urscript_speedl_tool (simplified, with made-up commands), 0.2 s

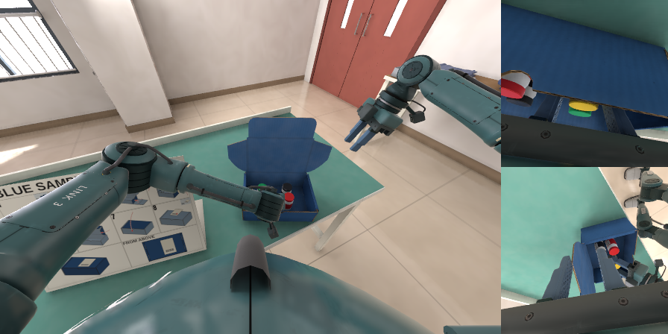R 315 329 423, -33 94 -2, -3 -3 -100, 36. L 45 515 344, 1 78 62, -100 0 1, 52. Base. Head 0 46. Camera 565, 0 72 70, 100 0 0

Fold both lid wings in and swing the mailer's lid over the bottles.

right: speedl(in_tool([0.000, 0.000, 0.000, 0.00, 0.00, 0.00]), a=5)
right: rq_move(171)
left: speedl(in_tool([-0.139, 0.002, -0.177, -0.01, 0.00, 0.06]), a=5)
left: rq_move(135)
set_base([0.000, 0.000, 0.00])
set_head([0.00, 0.00])
